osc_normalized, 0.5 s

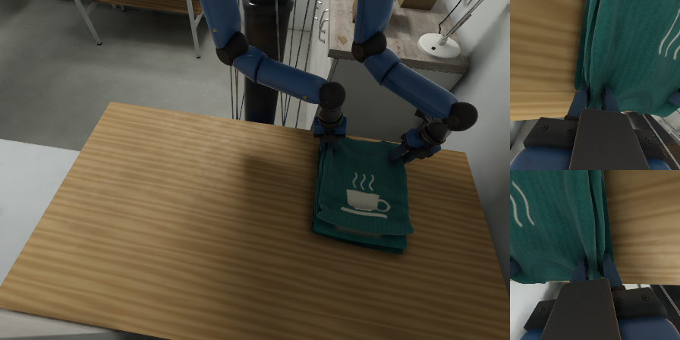R 357 151 63, 8 23 -97, -31 -92 -24, 30. L 430 365 64, -7 -23 -97, -31 -92 24, 31. Base. Camera 836 -190 787, -50 10 -86, 13 99 3

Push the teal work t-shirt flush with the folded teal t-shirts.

[-0.022, -0.067, -0.002, -0.137, 0.037, -0.001, -0.10, 0.025, 0.068, -0.004, 0.135, -0.049, 0.001, -0.10, 0.000, 0.000, 0.000]
